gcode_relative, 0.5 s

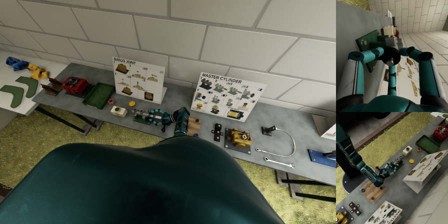R 373 301 73, -19 98 -7, 55 16 82, 44, tips 0 -31 153, 25 14 152, -28 16 152. Base. Camera 90 28 801, 44 21 -87, 43 -90 0

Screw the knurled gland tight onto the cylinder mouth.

G91 G1 X-1.2 Y7.6 Z9.3 A-2.9 B-19.1 C3.5 S79.0
M100 (thumb) 0.0 -22.5 -0.1
M100 (index) 15.9 9.8 0.7
M100 (middle) -14.4 7.9 0.5
